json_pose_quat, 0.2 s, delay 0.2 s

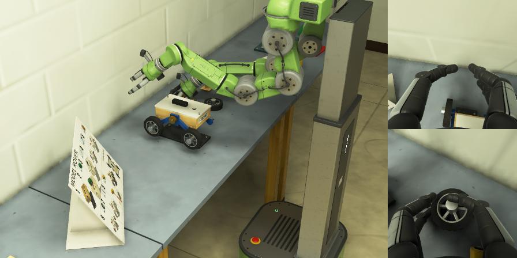R 655 62 31, 59 49 -64, 64 -77 0, 19, tips 18 -37 147, 18 -2 139, -18 51 148, -18 -50 148. L 649 323 260, 76 10 -64, 13 -99 0, 19, tips 18 38 146, 18 2 139, -18 -61 146, -18 61 147. Base. Camera -595 1952 1293, 43 -73 -53, -86 -51 0
{"right": {"position": [0.655, 0.062, 0.031], "rotation": [0.144, -0.851, -0.309, -0.400], "gripper": 0.019, "thumb": [0.018, -0.037, 0.147], "index": [0.018, -0.002, 0.139], "middle": [-0.018, 0.051, 0.148], "ring": [-0.018, -0.050, 0.148]}, "left": {"position": [0.649, 0.323, 0.260], "rotation": [0.026, -0.904, -0.058, -0.423], "gripper": 0.019, "thumb": [0.018, 0.038, 0.146], "index": [0.018, 0.002, 0.139], "middle": [-0.018, -0.061, 0.146], "ring": [-0.018, 0.061, 0.147]}, "base": [0.000, 0.000, 0.000]}

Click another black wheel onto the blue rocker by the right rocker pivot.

{"right": {"position": [0.655, 0.062, 0.042], "gripper": 0.018, "thumb": [0.018, -0.038, 0.147], "middle": [-0.018, 0.034, 0.147], "ring": [-0.018, -0.032, 0.147]}, "left": {"position": [0.648, 0.323, 0.260], "gripper": 0.020, "middle": [-0.018, -0.061, 0.147]}}
